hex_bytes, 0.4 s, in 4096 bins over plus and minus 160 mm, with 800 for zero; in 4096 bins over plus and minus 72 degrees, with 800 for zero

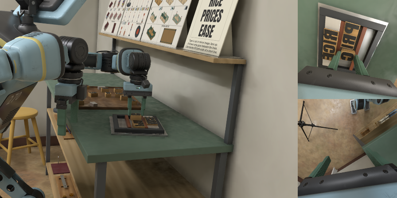R -202 292 904, 0 100 0, 5 0 100, 110. L -23 352 1313, 1 100 0, -99 1 -15, 41. Base. Camera 410, 2 22 98, 100 -8 0

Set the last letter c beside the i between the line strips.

80080080080080080000080F7E9868800800800B84800800800
